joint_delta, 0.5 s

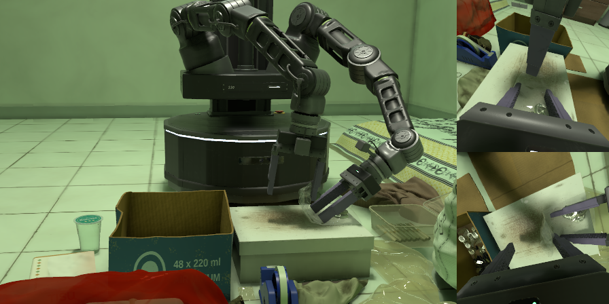R joints -19 90 -2 42 -28 61 44, 612 11 171, 0 -14 -99, 15 98 -14, 92. L joints 31 102 39 31 -13 65 -116, 607 86 118, -1 -79 -61, -100 1 0, 59. Torso joints 42. Camera 1707 -281 511, -97 12 -21, 12 99 1

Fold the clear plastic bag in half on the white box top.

L500501498500498497501501
